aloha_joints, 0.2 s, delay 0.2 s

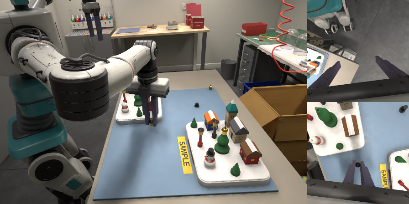R joints 68 85 -74 128 -95 86 5, 328 -361 55, 0 0 -100, 60 -80 0, 17. L joints 131 54 -105 114 -61 97 -121, 373 235 264, 0 0 -100, 0 100 0, 128. Torso joints 372. Base. Camera 42 -856 473, 45 74 -51, 83 -55 -6
[2.285, 0.934, -1.834, 1.982, -1.064, 1.701, -2.116, 1.00, 1.184, 1.489, -1.293, 2.232, -1.665, 1.502, 0.096, 0.14, 0.372, 0.000, 0.000, 0.000]

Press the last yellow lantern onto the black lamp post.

[2.285, 0.934, -1.834, 1.981, -1.063, 1.702, -2.117, 1.00, 1.411, 1.286, -1.243, 2.228, -1.499, 1.739, 0.296, 0.00, 0.372, 0.000, 0.000, 0.000]
